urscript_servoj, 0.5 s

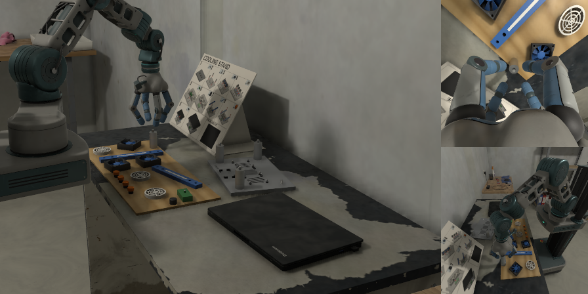R joints -70 49 38 92 0 50 -63, 518 311 109, 0 0 -100, 11 99 0, 50, tips 0 -35 157, 34 0 157, 0 35 158, -34 0 158. Torso joints 574. Base. Camera -310 -1392 641, 51 80 -32, 84 -54 1
servoj([-1.2185, 0.8483, 0.6659, 1.6128, 0.0007, 0.8669, -1.0933])
rq_move(175)
set_thumb([0.000, -0.035, 0.157])
set_index([0.034, 0.000, 0.157])
set_middle([0.000, 0.035, 0.158])
set_ring([-0.034, 0.000, 0.158])
set_torso([0.574])
set_base([0.000, 0.000, 0.0000])

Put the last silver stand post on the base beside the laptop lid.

servoj([-1.2025, 0.8348, 0.7860, 1.6226, -0.0018, 0.7265, -1.0853])
set_middle([0.000, 0.034, 0.158])
set_base([0.000, 0.000, -0.0002])
